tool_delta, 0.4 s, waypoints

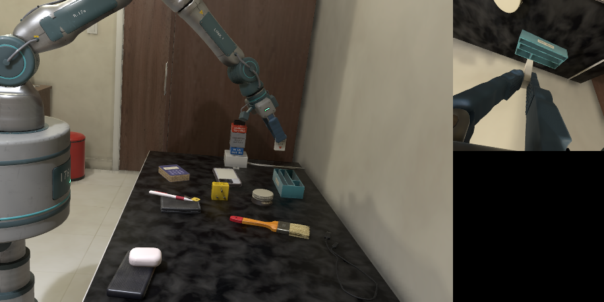R 203 303 1306, 57 81 11, -17 -2 99, 11. Base. Camera 1309, 3 27 96, 99 -10 0

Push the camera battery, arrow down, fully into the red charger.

R507637445502501504489 B500500500
